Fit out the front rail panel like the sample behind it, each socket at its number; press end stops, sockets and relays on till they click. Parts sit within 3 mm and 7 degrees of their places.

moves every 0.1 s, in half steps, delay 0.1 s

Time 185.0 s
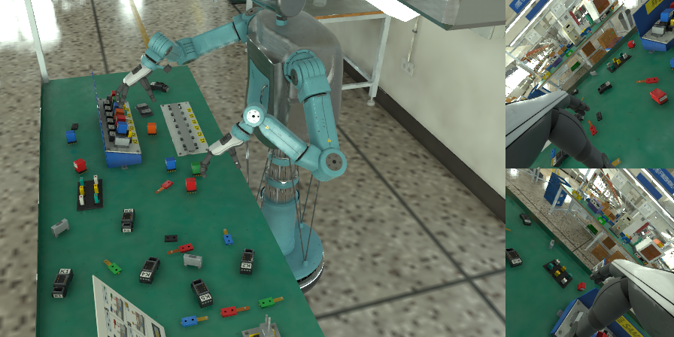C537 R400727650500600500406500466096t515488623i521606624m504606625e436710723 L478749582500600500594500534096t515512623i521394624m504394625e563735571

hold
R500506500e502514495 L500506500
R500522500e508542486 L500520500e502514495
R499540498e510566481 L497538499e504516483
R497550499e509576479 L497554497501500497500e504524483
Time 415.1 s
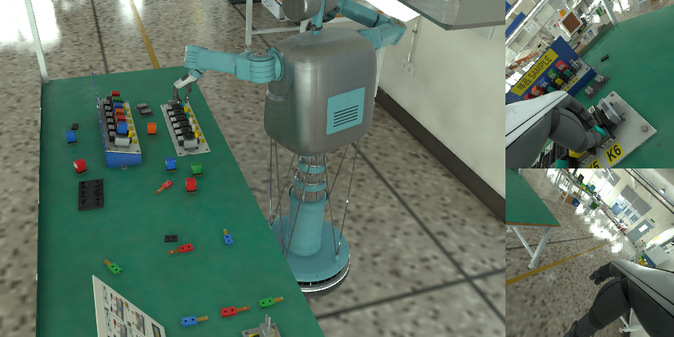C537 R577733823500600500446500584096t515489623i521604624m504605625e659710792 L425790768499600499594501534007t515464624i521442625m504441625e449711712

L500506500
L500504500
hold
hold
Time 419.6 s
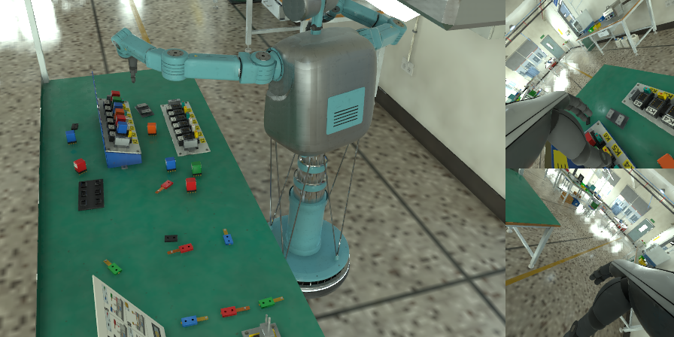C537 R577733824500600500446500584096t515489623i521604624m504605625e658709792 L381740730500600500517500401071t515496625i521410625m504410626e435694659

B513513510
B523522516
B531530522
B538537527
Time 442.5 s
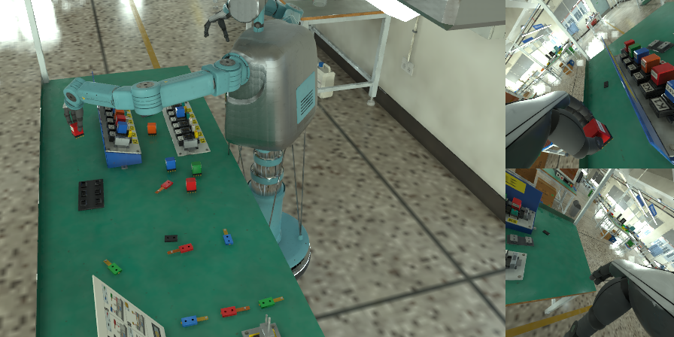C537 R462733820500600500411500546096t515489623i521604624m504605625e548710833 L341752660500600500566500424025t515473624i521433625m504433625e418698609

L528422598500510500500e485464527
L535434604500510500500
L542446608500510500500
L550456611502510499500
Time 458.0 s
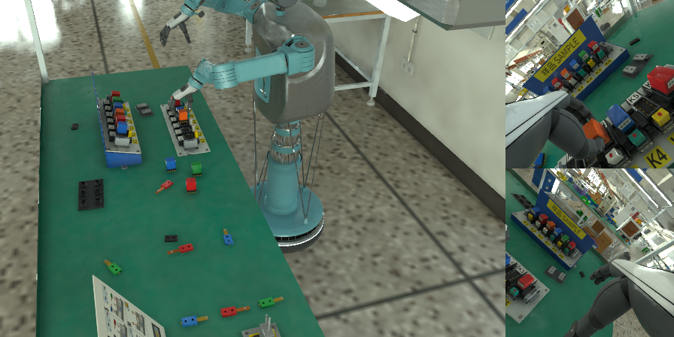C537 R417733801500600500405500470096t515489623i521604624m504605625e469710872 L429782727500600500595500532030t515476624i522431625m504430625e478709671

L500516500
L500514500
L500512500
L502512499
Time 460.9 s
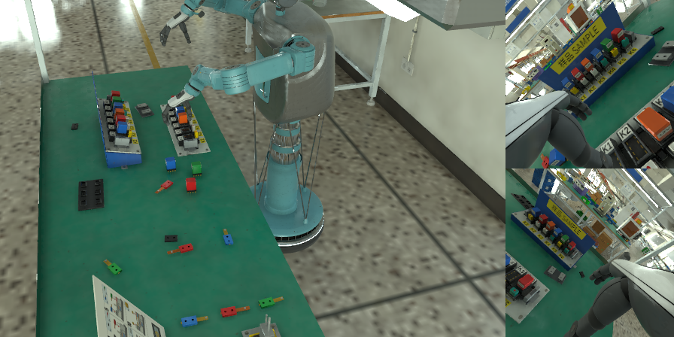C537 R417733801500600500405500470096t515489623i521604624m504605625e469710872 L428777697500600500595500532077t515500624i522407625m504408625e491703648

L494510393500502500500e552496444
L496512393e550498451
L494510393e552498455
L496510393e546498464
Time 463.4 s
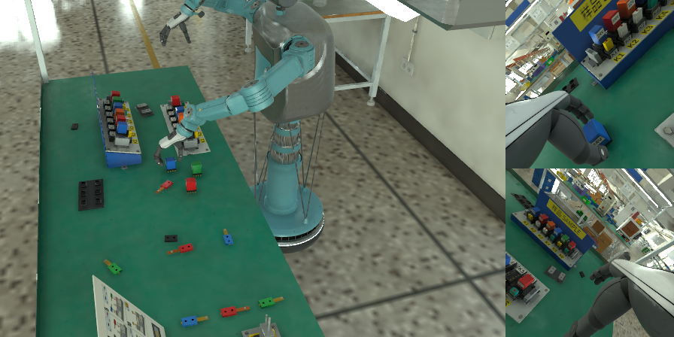C537 R417733801500600500405500470096t515489623i521604624m504605625e469710872 L425793654500600500595500530054t515488624i521419625m504418625e507709634

Lt500488500i500512500m500512500
L500502500t500489500i500511500m500512500
L500502500t500498500i500506500m500505500
L500502500t500498499i500503499m500500499
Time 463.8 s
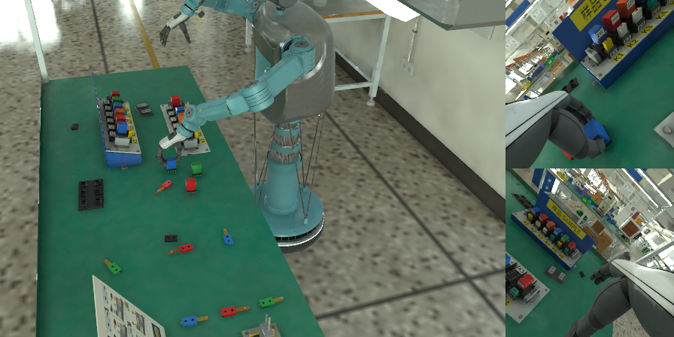C537 R417733802500600500405500470096t515489623i521604624m504605625e469710872 L425793654500600500595500530032t515478625i521431626m504430626e507709634

Lt501489497i500506497m500501498
Lt502480495i499511497m501504498
Lt502479495i499512497m501505499
L500496500i499513497m500506499
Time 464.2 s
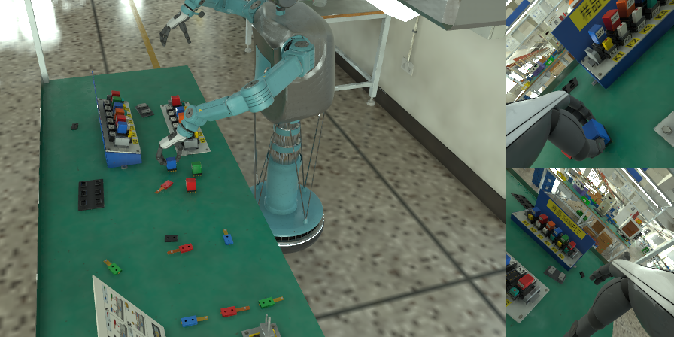C537 R417733801500600500405500470096t515489623i521604624m504605625e469710872 L426793654500600500595500530031t515476624i521431625m504430625e507709634

L500482500500502500500i500514496m500507498
L500464504
L505450524t501481495
L511444547
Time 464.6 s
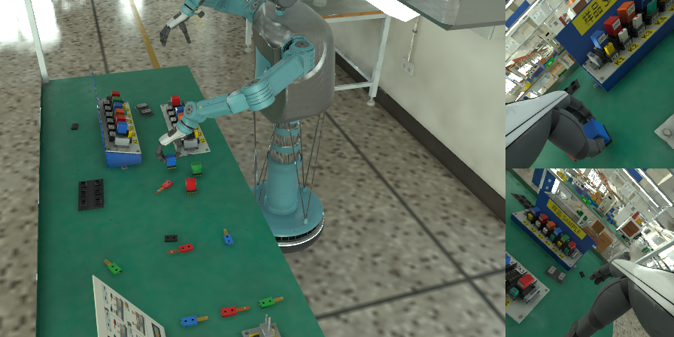C537 R417733801500600500405500470096t515489623i521604624m504605625e469710872 L426787656500600500596500529031t515476624i522431625m504430625e508706633

L518450572e491474503
L524462592500498500500e479480512
L528474603e471490519
L528480605e465498526
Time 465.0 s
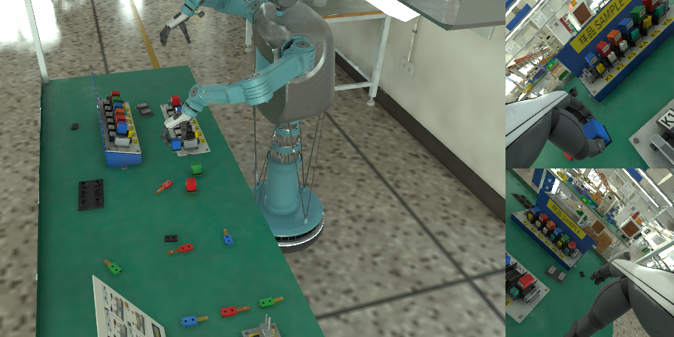C537 R417733801500600500405500470096t515489623i521604624m504605625e469710872 L431778674500600500595500530031t515476624i522431625m504430625e505702635

L528486605e456502536
L528494603499498498500e451506542
L524502592e454510543
L520508576e462512540
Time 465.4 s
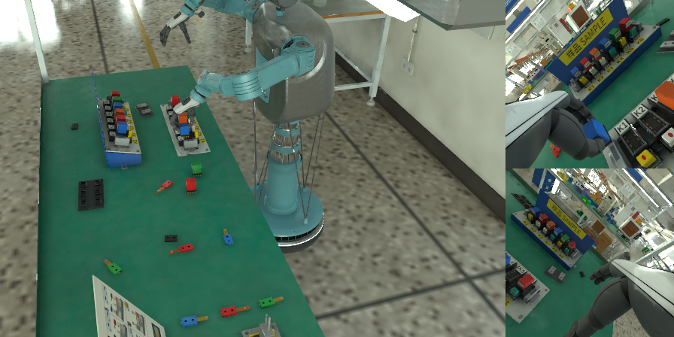C537 R417733802500600500405500470096t515489623i521604624m504605625e469710872 L436777695500600500595500531031t515476624i522431625m504430625e495703643

L513516546e474514529
L506522521
L500518506
hold
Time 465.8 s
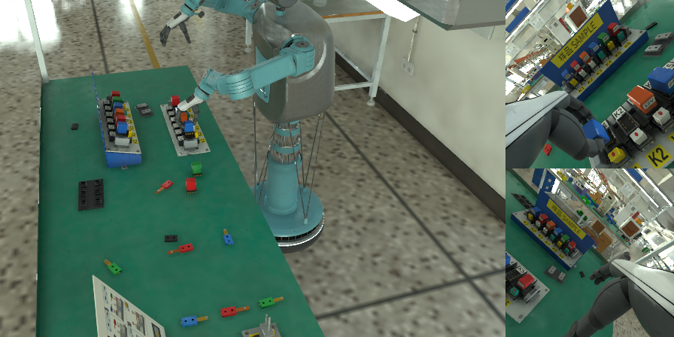C537 R417733801500600500405500470096t515489623i521604624m504605625e469710872 L438780701500600500595500531031t515476624i522431625m504430625e492706647

hold
hold
L500502500500498500500t503477493i499516496m500508498
L498506501498496501500t503476493
L496510501498494501500i499517495
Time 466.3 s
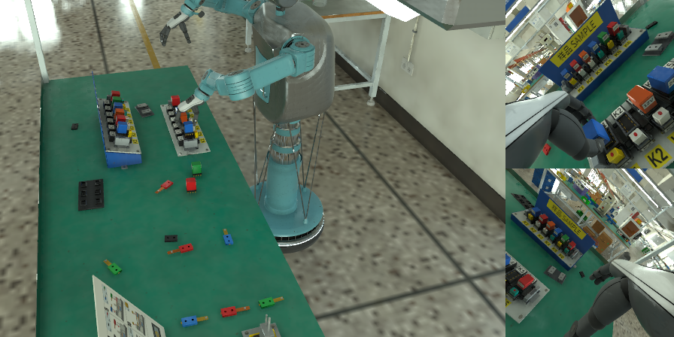C537 R417733801500600500405500470096t515489623i521604624m504605625e469710872 L438781702500600499595500532030t516476624i522431625m504430625e491707648

L498516501
L500518500t502475493
L499516498
L500514500
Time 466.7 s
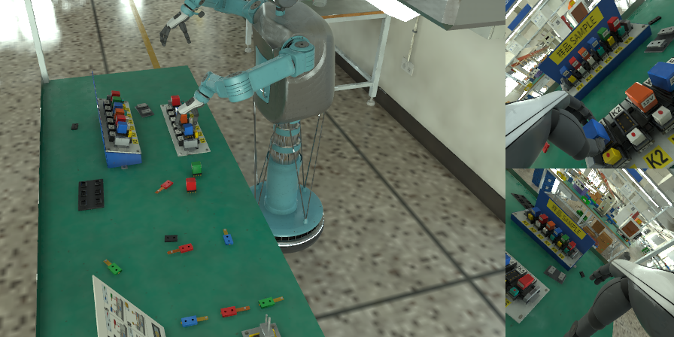C537 R417733801500600500405500470096t515489623i521604624m504605625e469710872 L438784702500600499594500534030t516476624i522432625m504430625e491709649

L500512500
L500514500
L502518499
L502520499
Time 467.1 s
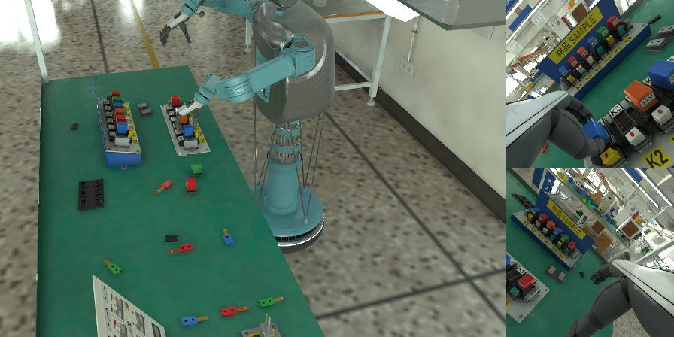C537 R417733802500600500405500470096t515489623i521604624m504605625e469710872 L437785702499600499594501534030t515476624i522432625m504431625e491710649

L501524497
hold
hold
L502522499
hold
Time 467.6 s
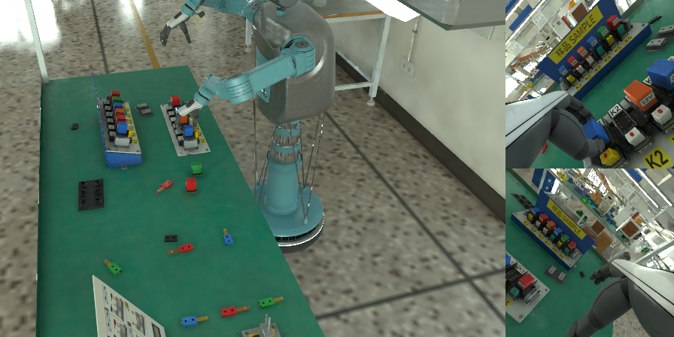C537 R417733802500600500405500470096t515489623i521604624m504605625e469710872 L437786702499600499594501534030t515477624i521432625m504431625e491711649

hold
L502512499t501487497i499508498m500504499
L504502499t501500500i500501500m500501500
L502502499t500501500i500499500m500499500
Lt500502500i500499500m500499500
Lt500501500i500498500m500498500
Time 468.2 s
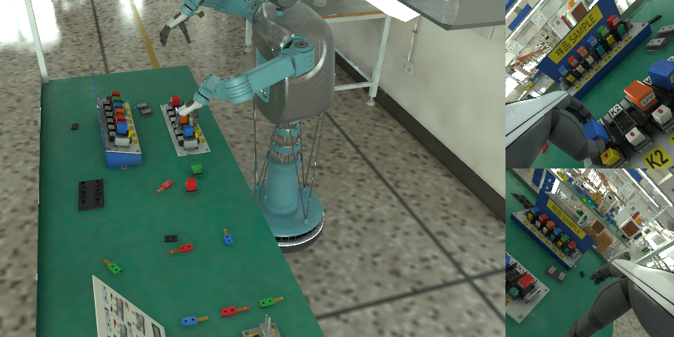C537 R417733801500600500405500470096t515489623i521604624m504605625e469710872 L437785702500600499594500534034t515479624i521431625m504430625e491710649

Lt500502500i500498500m500497500
Lt500507500i500491500m500491500
L500498500t500512500i500485500m500486500
L500484500t500516500i500482500m500483500
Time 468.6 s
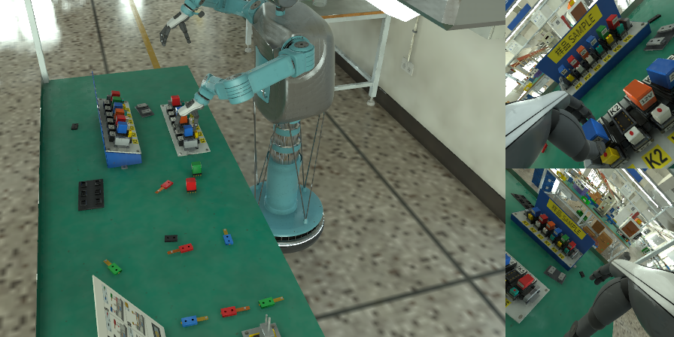C537 R417733801500600500405500470096t515489623i521604624m504605625e469710872 L438786702500600499594500534043t515483624i521425625m504424625e491711649

L499466498t500515500i500486500m500486500
L502456482502502499500i500492500
L506454464e526462467
L509466437500502500500
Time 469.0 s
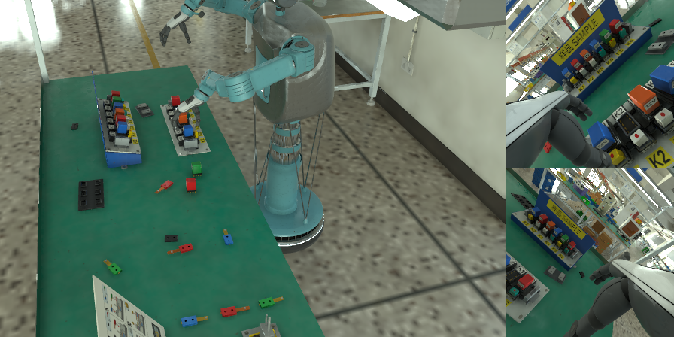C537 R417733802500600500405500470096t515489623i521604624m504605625e469710872 L438779699500600500594500533076t515499624i521408625m504408625e494705644

L511486415500504500500
L512500401
L513504397500504500500e577490443
L515508398500506500500e574488453
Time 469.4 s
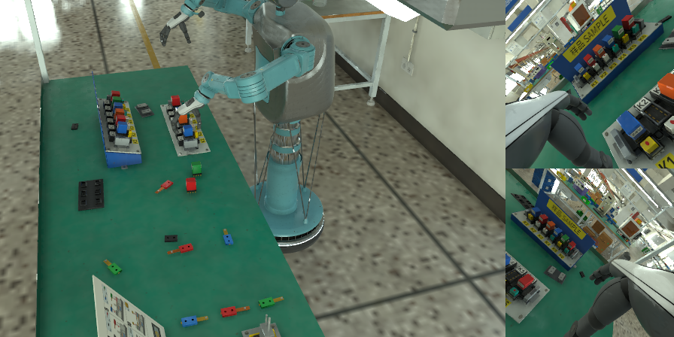C537 R417733801500600500405500470096t515489623i521604624m504605625e469710872 L440776681500600500595500531077t515500624i521408626m504407625e508702632

L513508399500506500500e573492460
L513510399500504500500e569498468
L513510399500504500500e565498474
L513510399500506500500e564494476
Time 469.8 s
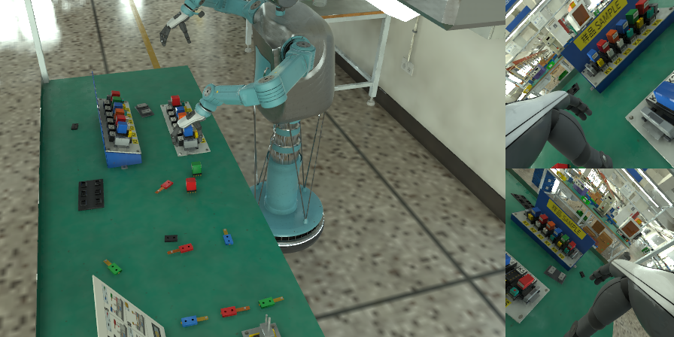C537 R417733801500600500405500470096t515489623i521604624m504605625e469710872 L443778660500600500596500527077t515500624i521408626m504407625e523701625

L513510399500506500500e556498483
L513510399500504500500e546496487
L513508399500504500500
L511506410500504500500
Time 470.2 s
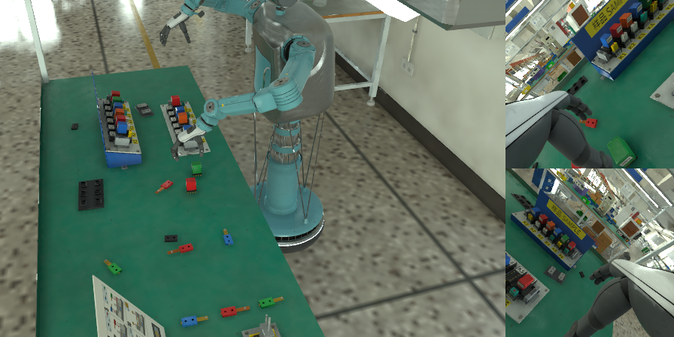C537 R417733801500600500405500470096t515489623i521604624m504605625e468710872 L446780638500600500597500523077t515500624i521408626m504407625e533700622

L510502424
L508504441500502500500
L506502459
L502500478e508510499
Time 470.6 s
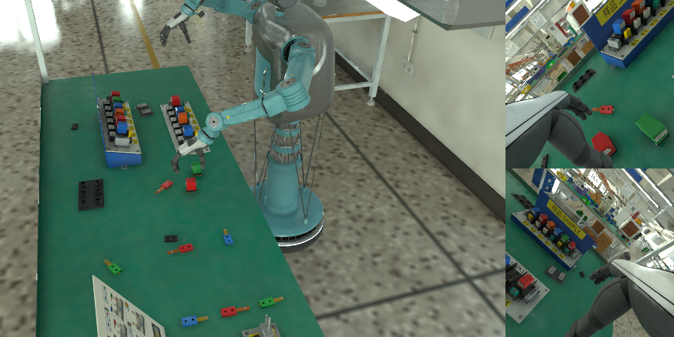C537 R417733801500600500405500470096t515489623i521604624m504605625e468710872 L448781623500600501598500521077t515500624i521408626m504407625e536700621

L502500493e506508500
hold
hold
hold
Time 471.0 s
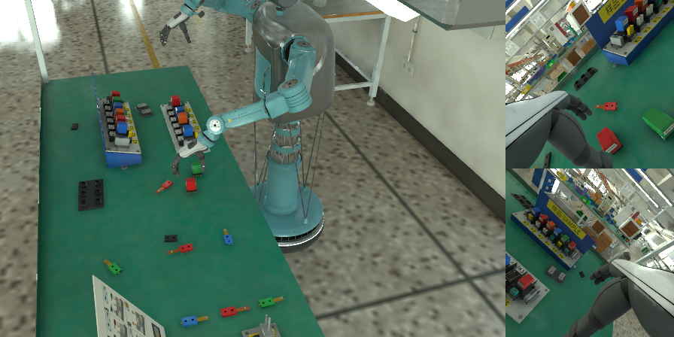C537 R417733801500600500405500470096t515489623i521604624m504605625e469710872 L448780622500600500598500521077t515500624i521408626m504407625e537701621

hold
L502520499t501498500i500501500m500502500
L503542501t501492500i500507500m500507500
L503554501t500495500i499500500m500503500
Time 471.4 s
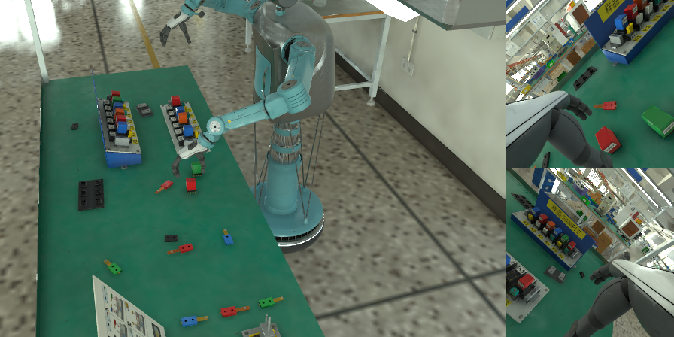C537 R417733802500600500405500470096t515489623i521604624m504605625e469710872 L448785622500600500598500521073t515498624i521409626m504409625e536703622

L500550500t500492500i500505500m500503500
L500536500t500498500i500502500m500502500
L500520500t500495500i500504500m500505500
Lt500496500i500504500m500505500
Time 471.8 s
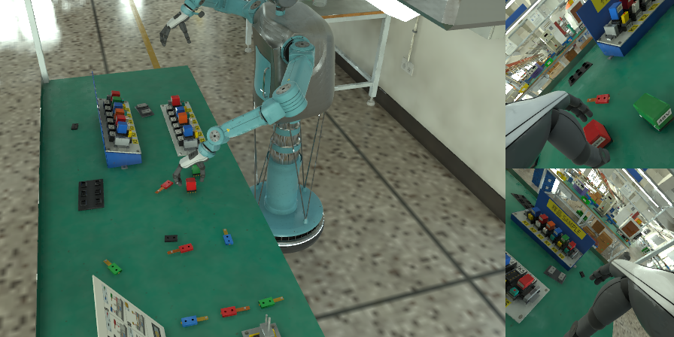C537 R417733801500600500405500470096t515489623i521604624m504605625e469710872 L448793622500600500598500521063t515492624i521414626m504413625e534706622

L500502500i500504500m500505500
Lt500496500i500502500m500501500
Lt501486499i500508500m500505500
Lt500498500i500502500m500501500
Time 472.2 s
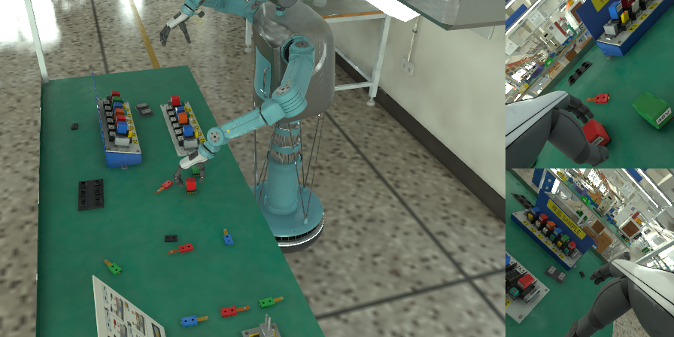C537 R417733801500600500405500470096t515489623i521604624m504605625e469710872 L448793622500600500598500521053t515485624i521418626m504418625e533706622

Lm500502500
Lt499499500i500504500m500506500
L502502499t500491500i500510500m500512500
Lt500489500i500512500m500512500
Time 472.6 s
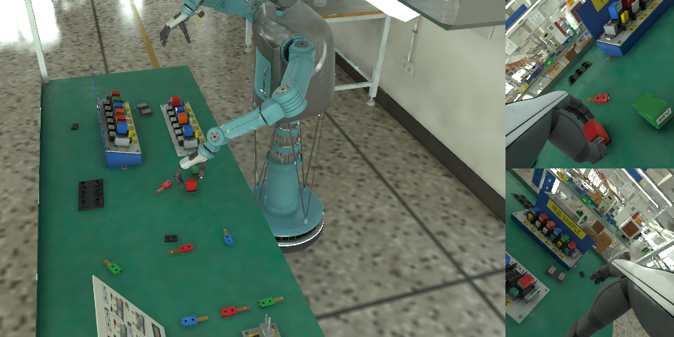C537 R417733801500600500405500470096t515489623i521604624m504605625e469710872 L449793622500600500598500521042t515481624i521424626m504424625e534706622

Lt500496500i500506500m500505500
Lt500493499i500505499m500502499
Lt501485496i500509497m500504498
Lt502480495i500512497m500506498
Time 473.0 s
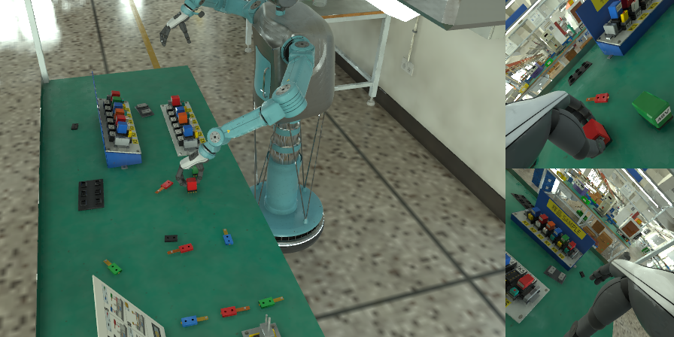C537 R417733801500600500405500470096t515489623i521604624m504605625e469710872 L449793622500600500598500521032t515477624i521430625m504429625e534706622

hold
L499496498t502480495i499513497m501508498
L498480501498500501500
L499458503
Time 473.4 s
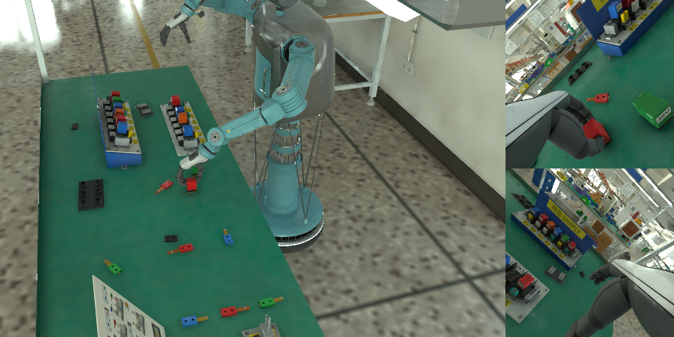C537 R417733801500600500405500470096t515489623i521604624m504605625e469710872 L449793621500600500598500521031t516475624i521430625m504430625e534706622

L497432514
L495416527e518468496
L491410555500498500500e512470498
L488416581e500472500
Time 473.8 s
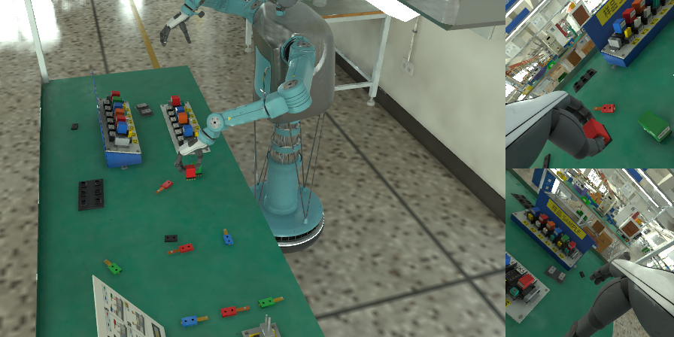C537 R417733801500600500405500470096t515489623i521604624m504605625e469710872 L447775628499600499598501522030t516476624i521430625m504430625e538700621

L484430600500498500500e478476504
L483444609500498500500e460480508
L481458616501496497500e447482511
L481468620502496499500e430482520
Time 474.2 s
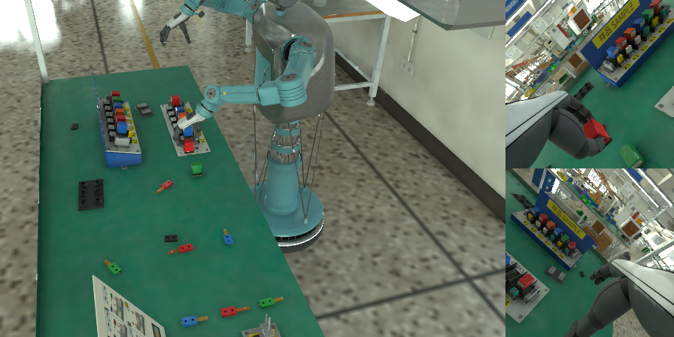C537 R417733801500600500405500470096t515489623i521604624m504605625e469710872 L444763650500600499597501524030t516476624i521430625m504430625e531696623

L480480623e417488529
L480486623500498500500e413490535
L482496622e406490546
L480502623500496500500
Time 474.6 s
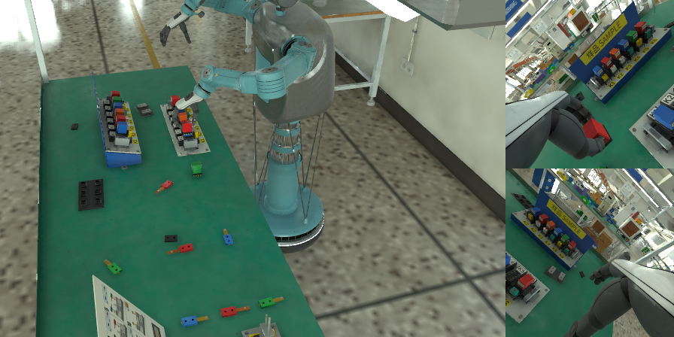C537 R417733801500600500405500470096t515489623i521604624m504605625e469710872 L440760676500600499597500526030t516476624i521430625m504430625e513693630

L480512623
L482524622e403514579
L481538616500498500500e413522582
L482552607e425536584
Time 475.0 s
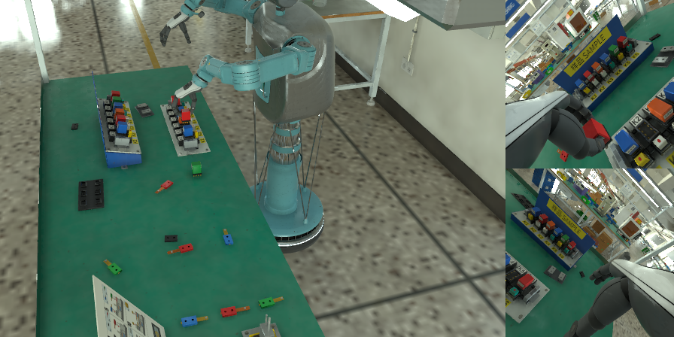C537 R417733801500600500405500470096t515489623i521604624m504605625e469710872 L436765702500600499596500528030t516476624i521430625m504430625e492696646

L488562581503498501500e445546570
L492566552503498501500e467548549
L496558525e483538530
L499542509
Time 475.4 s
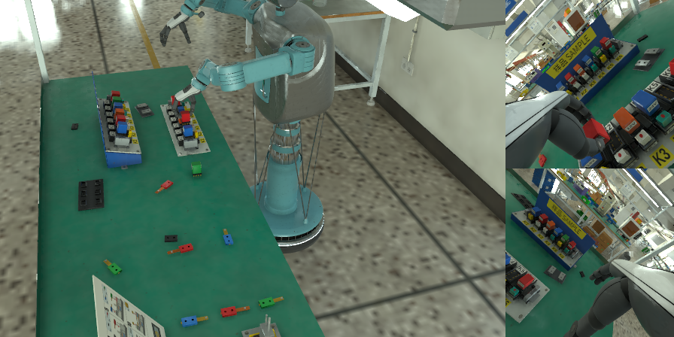C537 R417733801500600500405500470096t515489623i521604624m504605625e469710872 L434778714500600500596500529030t516476624i521430625m504430625e484705657

L500522500
hold
hold
L502500499
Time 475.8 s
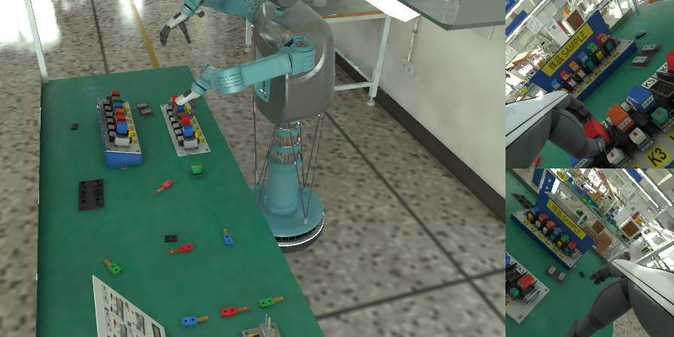C537 R417733801500600500405500470096t515489623i521604624m504605625e469710872 L434781714500600500596500529030t516476624i521430625m504430625e484707658

hold
L500502500497500499500t502476493i500516496m500508498
L498504501497502499500t502475492m500509497
L498510501497504499500t502474492i499518495m500510497
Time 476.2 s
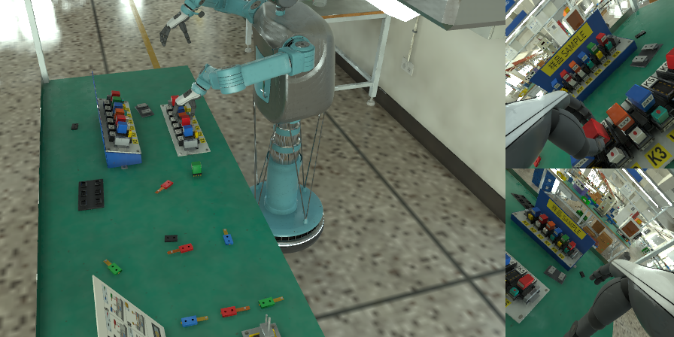C537 R417733801500600500405500470096t515489623i521604624m504605625e469710872 L434781714500600499596500529030t516475624i521430625m504430625e484707658

L500516500
L500518500
L500516500
L500512500
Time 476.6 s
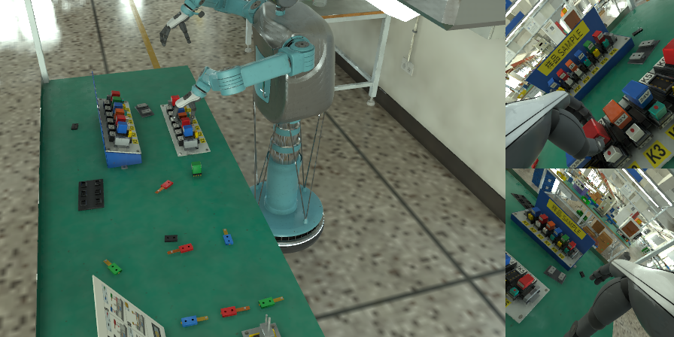C537 R417733801500600500405500470096t515489623i521604624m504605625e469710872 L434784714500600498596500528030t516476624i520431625m504430625e484709659

L500512500
L500514500
L502518499
L502522499
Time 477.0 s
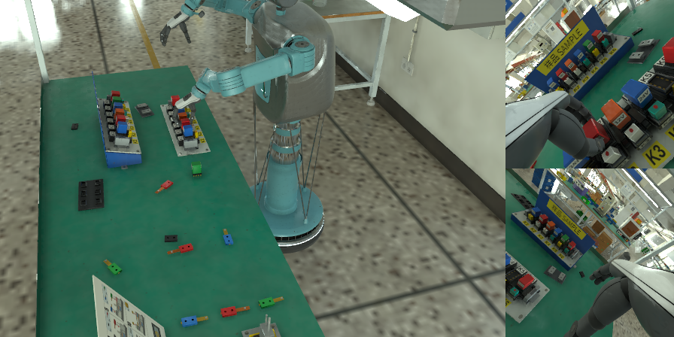C537 R417733802500600500405500470096t515489623i521604624m504605625e469710872 L433785715500600498596501527030t515476624i520431625m504431625e484710659

L501524497
L502524499
hold
hold
L504512499t502480494i500513497m500506498
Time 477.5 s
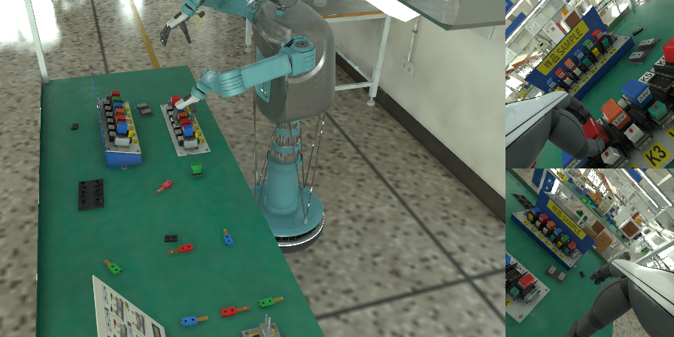C537 R417733802500600500405500470096t515489623i521604624m504605625e469710872 L433786715499600498596501528030t515476624i520431625m504431625e484710659

L504504499t501493499i500504500m500502500
L504504499t500501500i500499500m500499500
L502504499t500501500i500499500m500499500
L502504499t500502500i500499500m500499500
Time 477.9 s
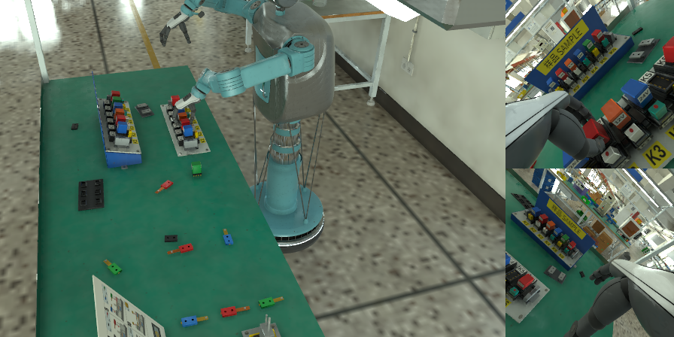C537 R417733802500600500405500470096t515489623i521604624m504605625e469710872 L433785714500600498596500528033t515477624i520429626m504429625e484710659

Lt500502500i500498500m500498500
Lt500506500i500495500m500495500
Lt500511500i500488500m500488500
L500486500t500515500i500484500m500484500
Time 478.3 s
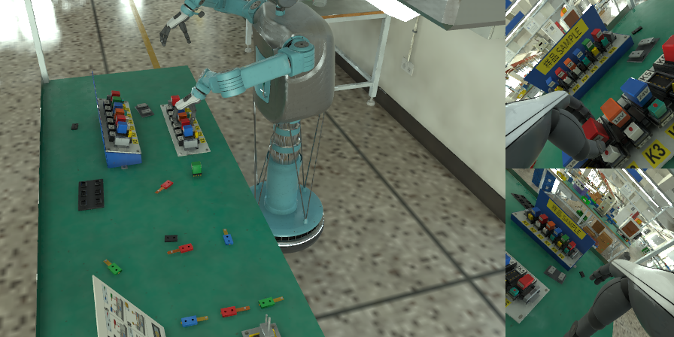C537 R417733801500600500405500470096t515489623i521604624m504605625e469710872 L434786714500600498596500528040t515481624i520425626m504426625e484710659

L500466500502498499500t500516500i500483500m500483500
L502454489i501490500
L508454469e516464468
L514468441e530464450
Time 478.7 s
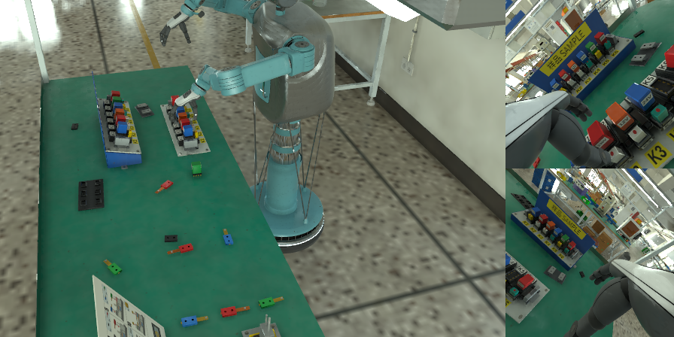C537 R417733802500600500405500470096t515489623i521604624m504605625e469710872 L434779713501600499596500528075t515497624i521408626m504408625e486705655

L522486417499502498500t500501500
L526500405
L528506402500502500500
L528508402e574494434
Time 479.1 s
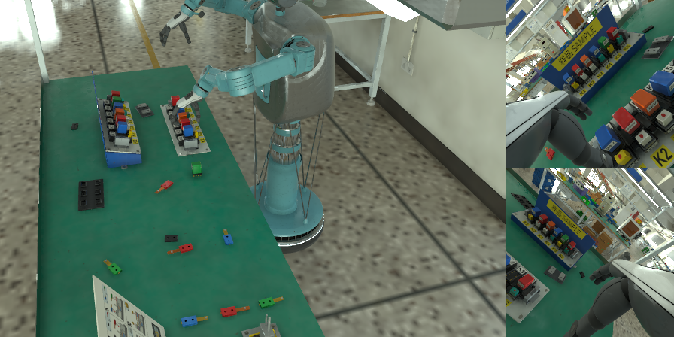C537 R417733801500600500405500470096t515489623i521604624m504605625e469710872 L439776695501600499596499527077t515499624i521408626m504407625e498702640

L528510402e575490442
L526510403
L526510403502500499500
L528510402
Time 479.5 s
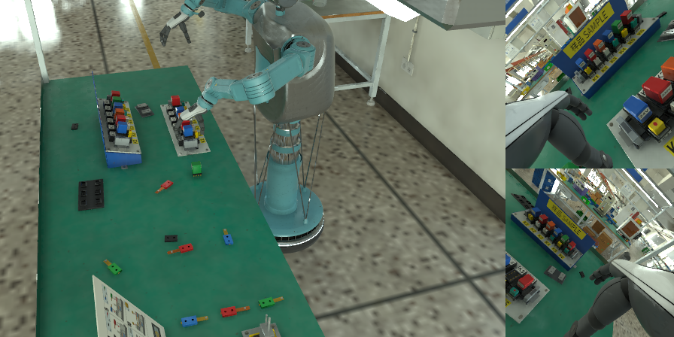C537 R417733801500600500405500470096t515489623i521604624m504605625e469710872 L444778675501600499596500527077t515499624i521408626m504407625e514701629

L528510402500502500500e581496465
L525508412e566496477
L519504425e554498484
L515502443e541498489
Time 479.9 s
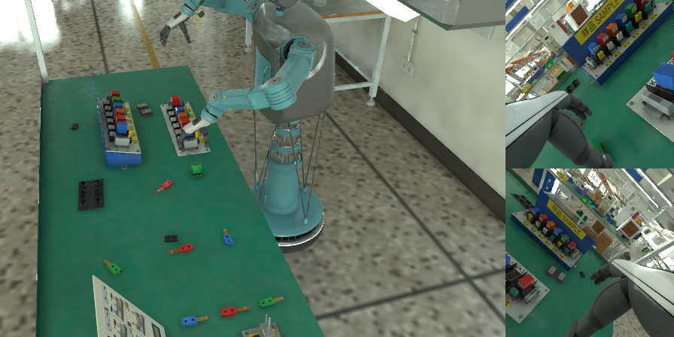C537 R417733801500600500405500470096t515489623i521604624m504605625e469710872 L449780657501600500597499526077t515499624i521408626m504407625e527701624

L511502460e528500494
L506500476e516498496
hold
hold
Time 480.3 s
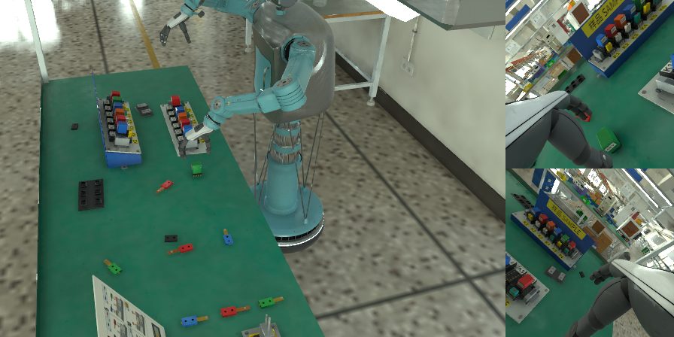C537 R417733801500600500405500470096t515489623i521604624m504605625e469710872 L452780648501600500597499526077t515499624i521408626m504407625e533700622

hold
hold
L498522501501502502500t500496500i500502500m500504500
L496544501t500491500i500508500m500510500
